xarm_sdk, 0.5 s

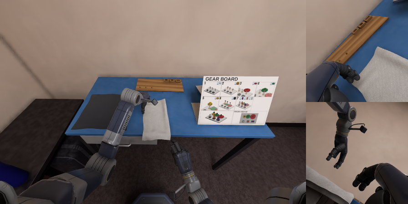R 385 -104 838, 86 30 -41, 39 13 91, 52, tips 15 14 124, 23 80 125, 6 81 126, -10 40 66, -21 39 59. L 609 48 930, 9 -2 -100, -96 27 -9, 79, tips 15 1 125, 24 -92 127, 6 -95 125, -10 -40 66, -21 -39 60. Base. Head 0 46. Camera 114 -1 1477, 70 0 -72, 0 -100 0
right.set_servo_cartesian([384.7, -104.3, 838.5, 114.2, 0.0, 109.1])
right.set_gripper_position(459)
right.move_thumb(15.4, 13.5, 124.0)
right.move_index(23.5, 79.9, 125.4)
right.move_middle(6.1, 80.7, 125.6)
right.move_ring(-9.8, 40.3, 65.9)
right.move_little(-21.5, 38.9, 59.4)
left.set_servo_cartesian([609.3, 47.6, 929.9, -174.6, 0.0, -105.7])
left.set_gripper_position(704)
left.move_thumb(15.3, 0.9, 124.8)
left.move_index(23.7, -92.1, 126.6)
left.move_middle(6.2, -95.1, 125.4)
left.move_ring(-9.8, -40.5, 66.3)
left.move_little(-21.4, -38.7, 59.8)
base.move(0.0, 0.0, 0.0)
head.move(0.1, 45.8)

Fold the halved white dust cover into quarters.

right.set_servo_cartesian([383.9, -104.0, 838.8, 114.1, 0.0, 109.1])
right.move_thumb(15.4, 13.3, 124.0)
right.move_index(23.4, 80.0, 125.4)
right.move_middle(6.0, 80.8, 125.6)
right.move_ring(-9.9, 40.6, 65.7)
right.move_little(-21.3, 38.9, 59.6)
left.set_servo_cartesian([518.4, 58.1, 927.8, -157.0, -0.1, -108.4])
left.set_gripper_position(472)
left.move_thumb(15.2, -17.5, 123.8)
left.move_index(23.6, -82.4, 125.7)
left.move_middle(6.2, -81.1, 124.4)
left.move_ring(-9.8, -40.5, 64.3)
left.move_little(-21.4, -39.7, 57.8)
